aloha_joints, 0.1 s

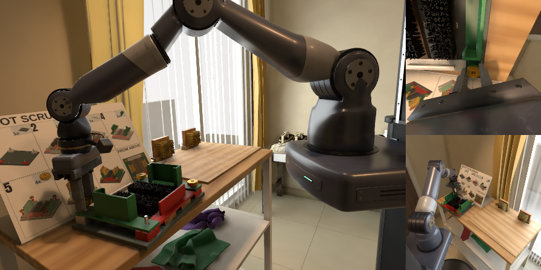R joints -3 69 48 0 62 12, 677 30 62, 0 1 -100, 16 99 1, 27. Torso joints 536. Base. Camera 417 587 314, -4 -98 -20, -100 5 -6
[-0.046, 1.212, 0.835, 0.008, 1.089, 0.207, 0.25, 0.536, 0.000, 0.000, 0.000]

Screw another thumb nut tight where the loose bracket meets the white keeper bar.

[-0.046, 1.214, 0.829, 0.009, 1.097, -0.273, 0.00, 0.536, 0.000, 0.000, 0.000]
